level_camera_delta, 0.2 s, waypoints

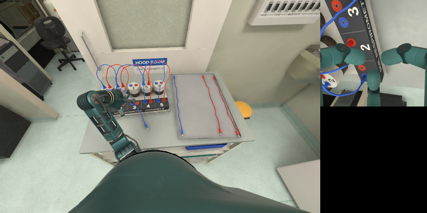R -218 549 389, -2 96 28, -60 21 -77, 24, tips 0 -20 137, 17 10 136, -18 10 136. Base. Head -8 54. Camera 1570, 0 81 58, 100 0 0

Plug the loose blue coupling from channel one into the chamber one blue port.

R540520500483499492501t500500500i500500500m500500500 B500500500
